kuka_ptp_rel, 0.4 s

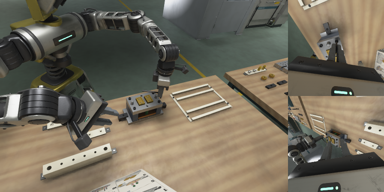R joints 93 66 -81 99 -63 63 -125, 499 -212 238, 30 64 -71, -29 -64 -71, 28. L joints 102 7 -106 51 108 -86 -118, 570 63 150, 0 0 -100, 34 -94 0, 5. Torso joints 413. Base. Camera 696 -438 627, -27 66 -70, 89 45 8

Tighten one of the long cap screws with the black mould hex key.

L: PTP_REL {A1 1.22, A2 -1.08, A3 -2.29, A4 -1.60, A5 2.41, A6 0.40, A7 32.93}
L: GRIP(0.0)
